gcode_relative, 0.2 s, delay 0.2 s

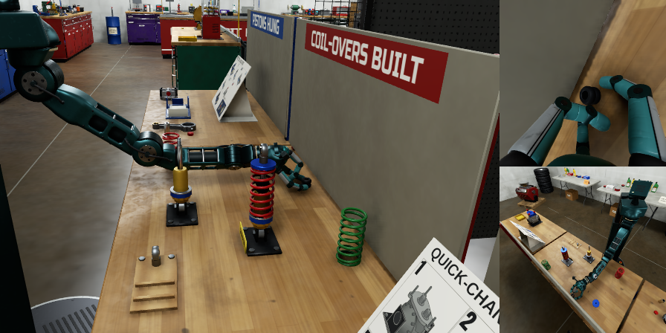R 726 -407 35, 65 -55 -52, -40 33 -86, 55, tips 0 30 107, 34 19 153, -34 19 152. Base. Camera -209 -1233 566, 60 71 -38, 77 -64 3

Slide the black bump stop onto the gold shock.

G91 G1 X0.0 Y0.0 Z0.0 A0.0 B0.0 C0.0 S54.8
